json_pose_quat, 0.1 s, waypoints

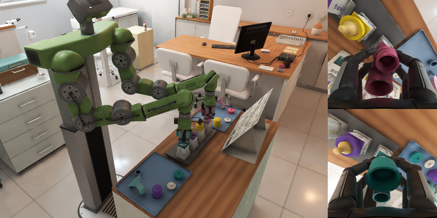R 507 63 132, 0 0 -100, 36 -93 0, 22, tips 19 -18 145, 18 20 146, -18 19 146, -18 -19 146. L 557 328 132, 0 0 -100, -56 83 0, 23, tips 18 19 146, 18 -19 146, -18 -19 146, -18 19 145. Base. Camera 828 -850 952, -36 76 -55, 90 43 -1
{"right": {"position": [0.507, 0.063, 0.132], "rotation": [0.001, -0.983, -0.182, -0.002], "gripper": 0.022, "thumb": [0.019, -0.018, 0.145], "index": [0.018, 0.020, 0.146], "middle": [-0.018, 0.019, 0.146], "ring": [-0.018, -0.019, 0.146]}, "left": {"position": [0.557, 0.328, 0.132], "rotation": [0.001, 0.292, -0.956, 0.001], "gripper": 0.023, "thumb": [0.018, 0.019, 0.146], "index": [0.018, -0.019, 0.146], "middle": [-0.018, -0.019, 0.146], "ring": [-0.018, 0.019, 0.145]}, "base": [0.000, 0.000, 0.000]}

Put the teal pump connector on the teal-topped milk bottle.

{"right": {"position": [0.507, 0.063, 0.127], "rotation": [0.000, -0.984, -0.175, -0.001], "gripper": 0.008, "thumb": [0.017, 0.013, 0.128], "index": [0.020, -0.024, 0.118], "middle": [-0.016, -0.025, 0.119], "ring": [-0.016, 0.025, 0.117]}, "left": {"position": [0.557, 0.328, 0.127], "rotation": [0.000, 0.292, -0.956, 0.001], "gripper": 0.008, "thumb": [0.016, -0.004, 0.137], "index": [0.023, 0.014, 0.130], "middle": [-0.013, 0.014, 0.130], "ring": [-0.013, -0.012, 0.129]}, "base": [0.000, 0.000, 0.001]}
